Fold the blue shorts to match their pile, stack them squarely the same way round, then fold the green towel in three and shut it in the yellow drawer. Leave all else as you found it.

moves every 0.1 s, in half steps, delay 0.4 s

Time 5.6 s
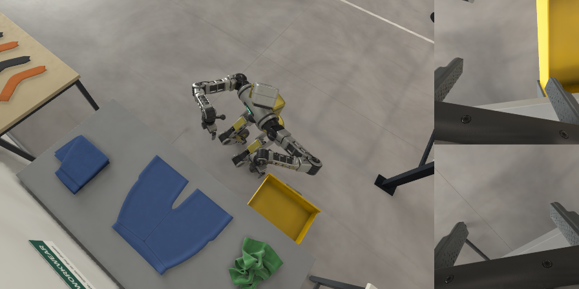C565 R509823426500600500548500412110e491799488 L578828366500600500548500412110e649787359

hold
B503500502
B510500505
B520500511
B530500517
B539501522
B547501525
B554502529
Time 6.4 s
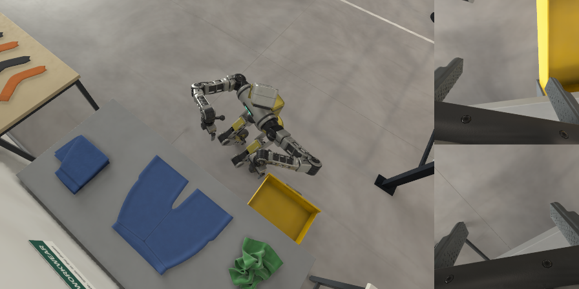C565 R506823422500600500549500413110e487799485 L577827364500600500550500413110e647787357

L500500500 B559502533
R500500498 B563502536
B566502537
B567502537
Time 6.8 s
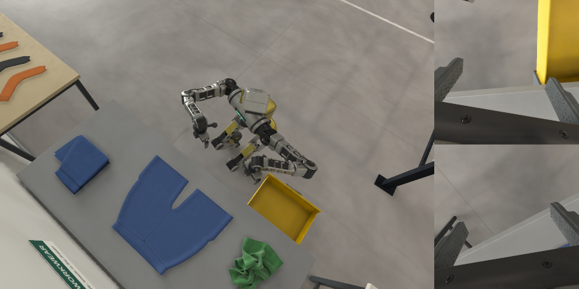C565 R493823405500600500556500417110e470799466 L568827353500600500556500417110e639787351

B567502537
B565502536
B562502535
B558502532
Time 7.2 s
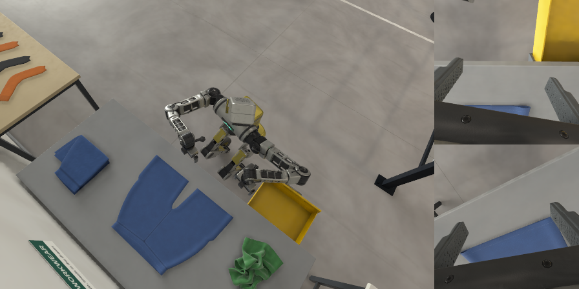C565 R477823379500600500565500424110e447799437 L557827335500600500565500424110e628787342

B552502529
B544501525
B536501520
B527500515
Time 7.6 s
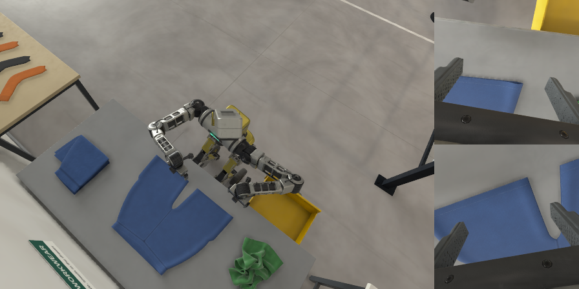C565 R463823349500600500573500432110e429799406 L548828315500600500573500432110e618787331

L500500500 B518500510
B508500505
hold
hold
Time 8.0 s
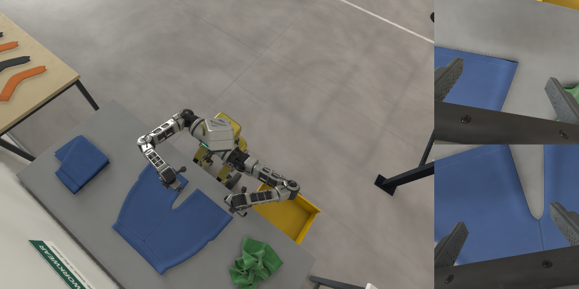C565 R458823335500600500577500436110e419799387 L545828305500600500577500436110e613787324

hold
hold
R487492511e488486515
R473482523498502502500e476472532
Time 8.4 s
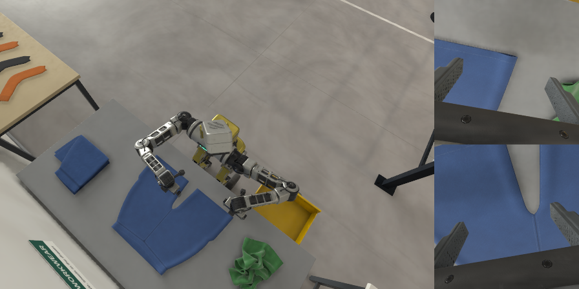C565 R458823333500600500577500437110e418799385 L545827304500600500578500437110e613787324

R458472533498506504500e468458549
R449466540498506504500e467448561
R440458548498506502500e465442577
R434456553498508502500e470438585
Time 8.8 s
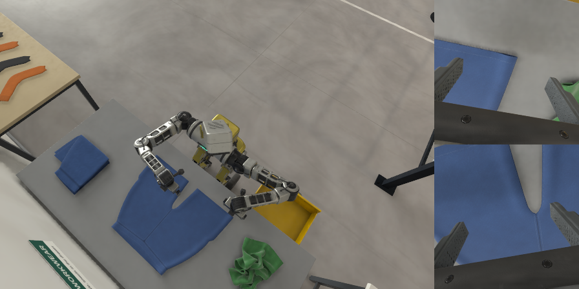C565 R454820336499600499577500436110e416796388 L545828304500600500578500437110e613786324

R431454555498508504500e480436590
R433454555497508506500e488444589
R434454553498508504500e494450588
R434454553498508504500e500454585
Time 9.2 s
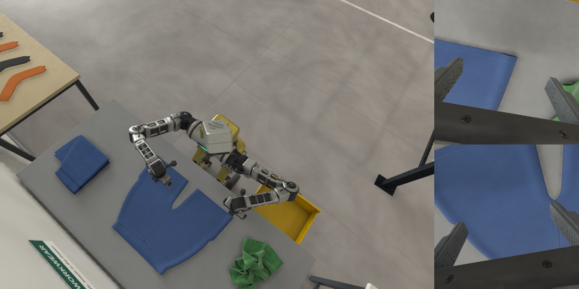C565 R440811347497600497573501431110e408783404 L545827304500600500578500437110e613787324

R431454555498508504500e507460583
R431454555498506504500e509470576
R432454553496506504500e512474568
R434454553497508506500e515476562
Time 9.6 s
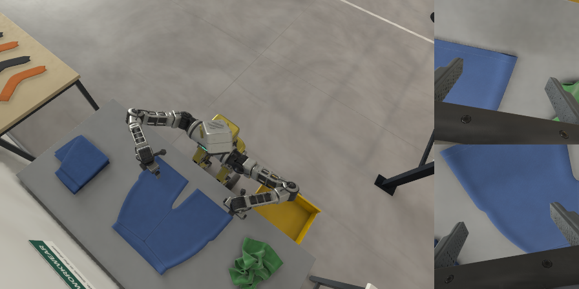C565 R426801359493600495569501427110e407772424 L545828304500600500578500437110e613786324

R433454555497508506500e510488551
R431454555497508506500e503500543
R431456555498508504500e506498537
R431456555498508504500e510492533
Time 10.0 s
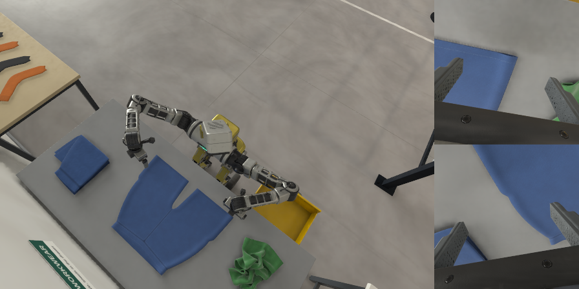C565 R411791371490599493565501424110e410766439 L545827304500600500578500437110e613787324

R434454553497508506500e511492527
R432454553497508506500e515486524
R432454553497508506500e522478521
R434454553497508506500e524474515
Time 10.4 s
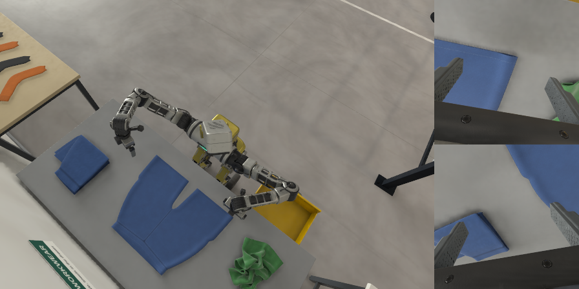C565 R398782381488599491561500421110e411765448 L545828304500600500578500437110e613787324

R438458549498508504500e523476507
R445464544498506504500e520478498
R456470535498504504500e517482494
R467476524500504504500e513488491
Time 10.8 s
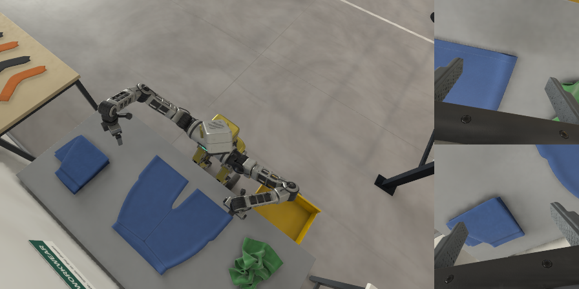C565 R383772393484598489556500417110e415761452 L545827304500600500578500437110e613786324

R483488512
hold
hold
hold
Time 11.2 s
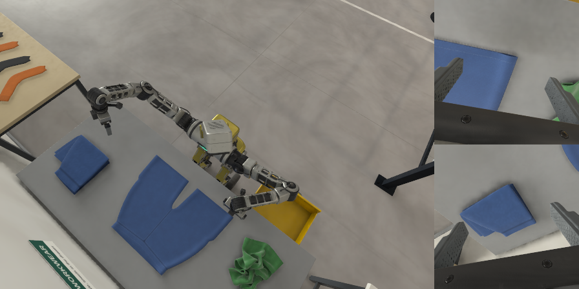C565 R373765402481598488553500415110e419757451 L545828304500600500577500437110e613787324

hold
L500500498
L498500496502500504500
L495500489501500508500
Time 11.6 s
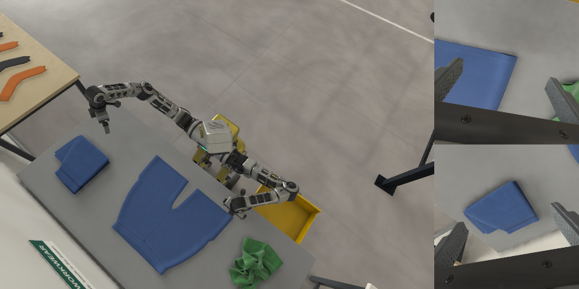C565 R372765402481597489552500415110e419757451 L545828304500600500578500437110e613787324

L492502483503500512500
L490502479502500514500
L487504476504500517500
L481504472506502521500
L476506467505504523500e493560477
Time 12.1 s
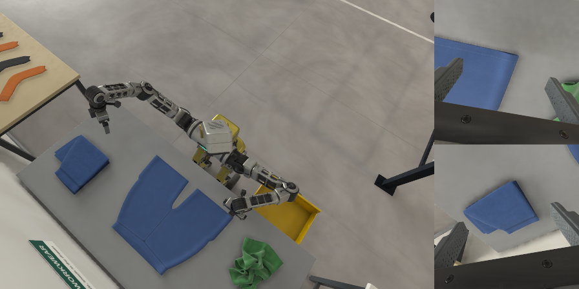C565 R372765402481597489552500415110e419757451 L544828302494600501577505437110e613791323

L468508464505506525500e483568472
L460510463505508525500e476568465
L452510464505512525500e464566462
L438508465505514525500e450566458
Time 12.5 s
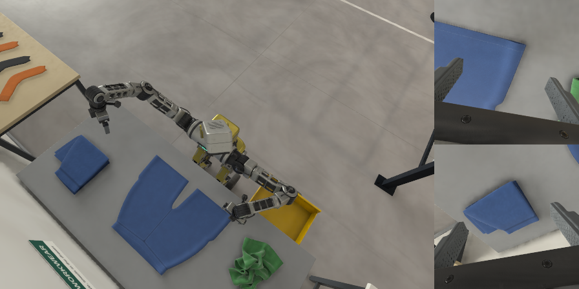C565 R372765402481597489552500415110e419757451 L540828296479598505574519436110e613801319

L427508468505518523500e439560455
L414506474504522521500e427548453
L404500481500524520500e417538454
L395494488498528516500e405526455
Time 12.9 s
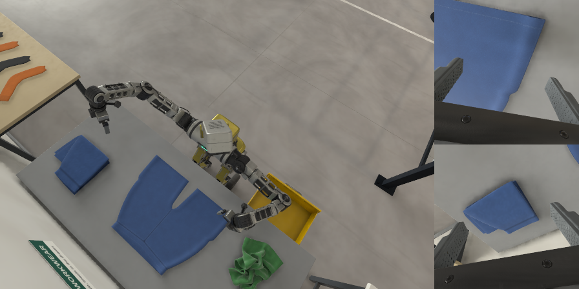C565 R372765402481597489552500415110e419757451 L529830288462592512563536432110e605817311

L388490497494530513500e396512458
L382484509493530509500e391498463
L383482519494530501500e387480469
L390484528495530493500e384466477
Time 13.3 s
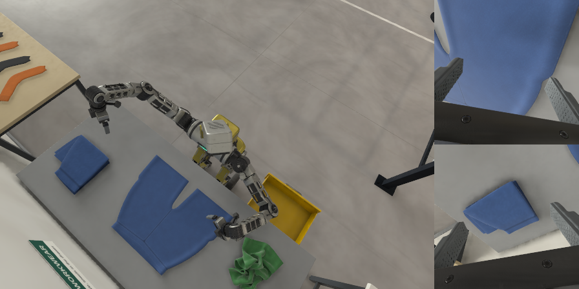C565 R372765402481597489552500415110e419757451 L508831284453585522544545422110e586825300

L400486533493528487500e387456487
L409482536490526483500e396442496
L419478537486524480500e401434505
L429476536482520480500e406436515
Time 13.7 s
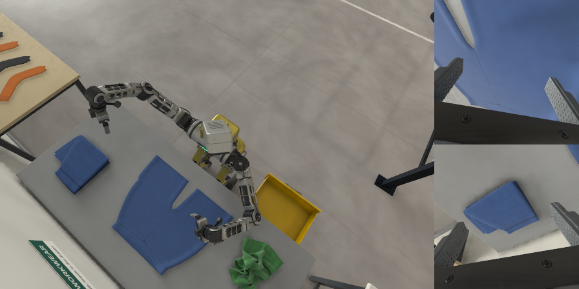C565 R372765402481597489552500415110e419757451 L486828286456585529525542413110e561821293

L440476533480516480500e417434523
L450474529478512481500e433434527
L459474524478510483500e442440530
L468474518478508483500e450446533
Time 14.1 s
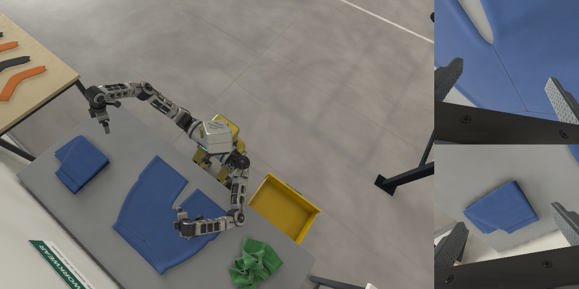C565 R372765402481597489552500415110e419757451 L467824294475593528512532406110e538808295

L474476515480506486500e454454533
L481476512483504490500e467462528
L487480509487502492500e477468524
L491486507489500495500
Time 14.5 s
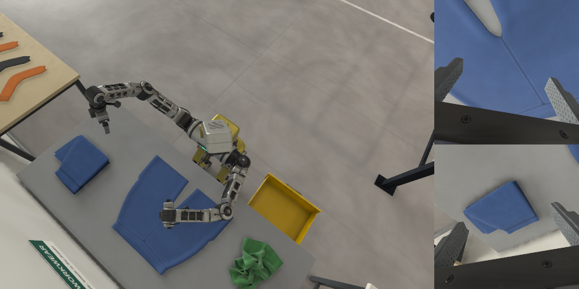C565 R372765402481597489552500415110e419757451 L455817301493599512507513401110e524794301

L493492505492500497500
hold
hold
hold
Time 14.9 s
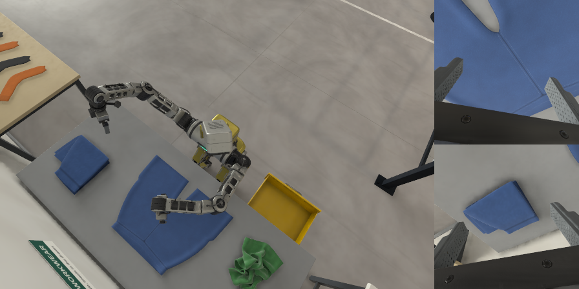C565 R372765402481597489552500415110e419757451 L452813303499600501505501400110e518787307

R500506500 L500506500
R500520500e500520504 L500520500e500518500
R498536500e500536504 L500538498e500536500
R498546500e499544506 L500546498e500544500
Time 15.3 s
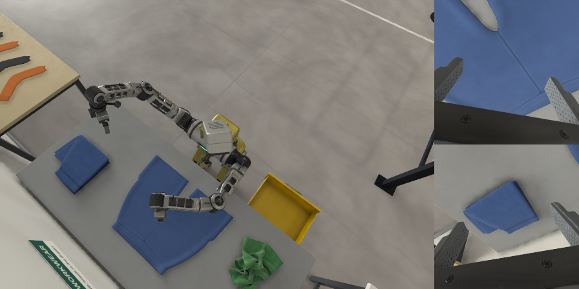C565 R372765402481597489552500415110e419757451 L452813303500600500505500400110e518787307

R500546500e499542506 L500544500e500542500
R502536500e502538500 L500536500e500536502
R500520500e505528493 L500522500e497526506
R500506500e503512492
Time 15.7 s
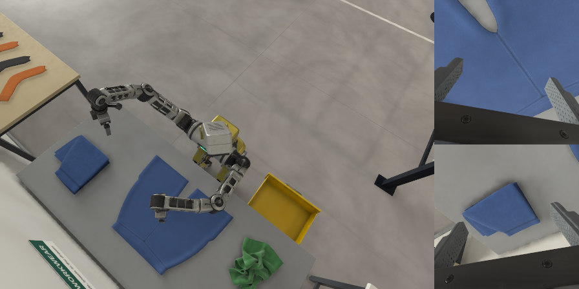C565 R372773402481597489552500415110e418764452 L452821303500600500505500400110e518794307

Re502502498
hold
hold
hold
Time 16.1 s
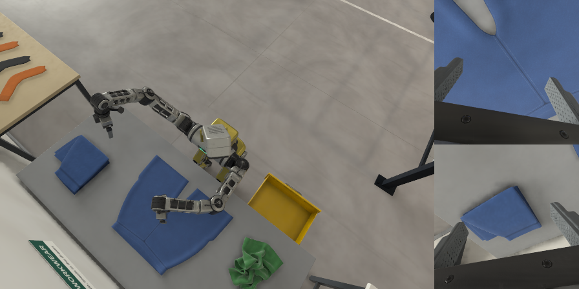C565 R372777402481597489552500415110e419769451 L452825303500600500505500400110e518799307

B499500498
B499500493
B500500485
B501500476
B500500469
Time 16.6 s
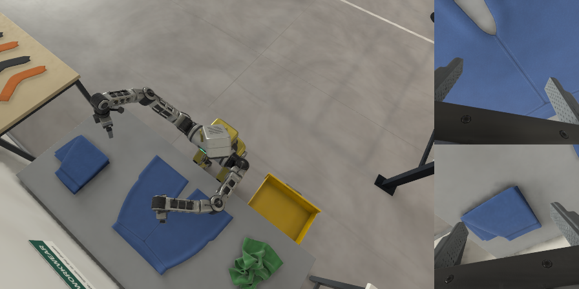C565 R372777402481597489552500415110e419769451 L452825303500600500505500400110e518799307

R500500502 L500500502 B500500462
B500500454
R500500502 L498500502 B500500448
B500500442
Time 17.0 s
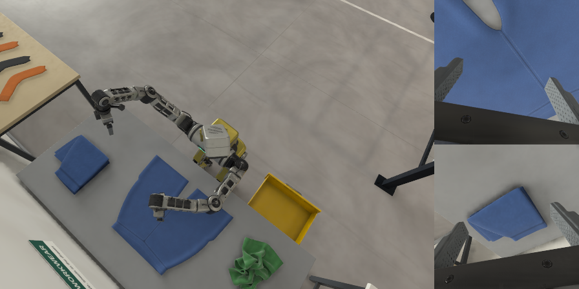C565 R372777410480597490548500412110e422769458 L446825307500600500500500400110e511799308

B500500436
B500500431
R500500502 B500500428
B500500425
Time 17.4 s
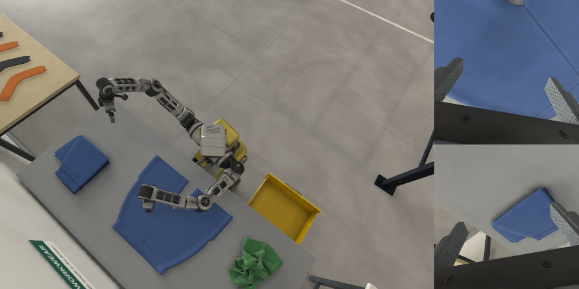C565 R373777432479597493534500406110e430769473 L431825319500600500485500401110e494799311

B500500421
L500500502500502500500 B500500419
B500500418
R502500500500502500500 L500500500500500500500 B500500418
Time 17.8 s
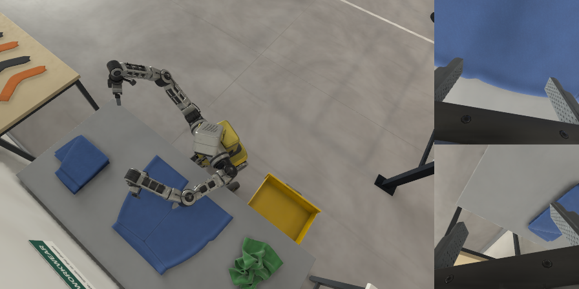C565 R381777464478597497514500401110e446769491 L414825341500600500464500407110e473799319

B500500418
R500500500 B500500420
B500500422
B500500424
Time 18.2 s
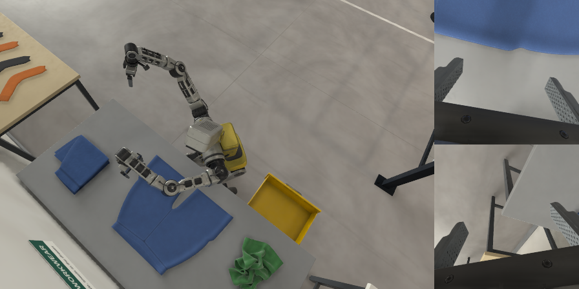C565 R398777497478597503488500401110e468769508 L400825370500600500442500419110e451799334

B500500428
B500500432
B500500437
B500500443
